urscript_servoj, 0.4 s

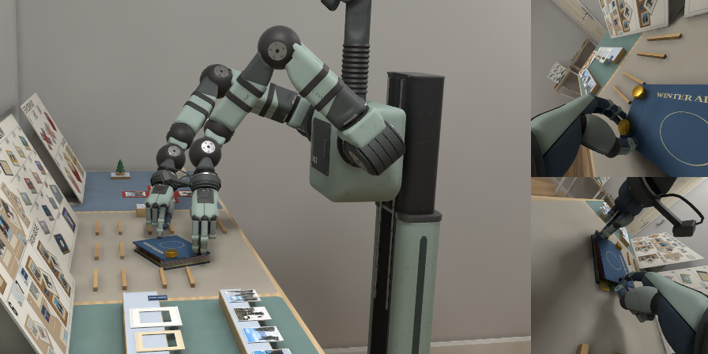R joints 115 11 43 92 -1 -7 -66, 521 74 15, 7 19 -98, 34 92 21, 0, tips 28 66 79, 25 92 102, 5 34 54, -8 31 49. L joints 139 -6 20 112 50 -27 80, 456 236 35, 1 -1 -100, -9 -100 1, 33, tips 12 -16 105, 20 -62 105, 5 -62 106, -8 -34 55. Torso joints 607. Base. Camera 655 1667 469, -22 -96 -19, -97 22 3
servoj([1.9997, 0.1844, 0.7466, 1.6089, -0.0236, -0.1248, -1.1578]) # right
rq_move(255) # right
set_thumb([0.028, 0.066, 0.079]) # right
set_index([0.025, 0.092, 0.102]) # right
set_middle([0.005, 0.034, 0.054]) # right
set_ring([-0.008, 0.031, 0.049]) # right
servoj([2.4295, -0.1120, 0.3463, 1.9510, 0.8791, -0.4684, 1.4031]) # left
rq_move(150) # left
set_thumb([0.012, -0.016, 0.105]) # left
set_index([0.020, -0.062, 0.105]) # left
set_middle([0.005, -0.062, 0.106]) # left
set_ring([-0.008, -0.034, 0.055]) # left
set_torso([0.607])
set_base([0.000, 0.000, 0.0000])

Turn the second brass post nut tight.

servoj([1.9961, 0.1675, 0.7411, 1.5997, -0.0063, -0.1285, -1.1528]) # right
set_thumb([0.027, 0.067, 0.080]) # right
set_index([0.024, 0.088, 0.103]) # right
servoj([2.4295, -0.1110, 0.3439, 1.9521, 0.8770, -0.4654, 1.3982]) # left
rq_move(183) # left
set_thumb([0.012, -0.023, 0.105]) # left
set_index([0.020, -0.056, 0.105]) # left
set_middle([0.006, -0.055, 0.106]) # left
set_base([0.000, 0.000, -0.0001])
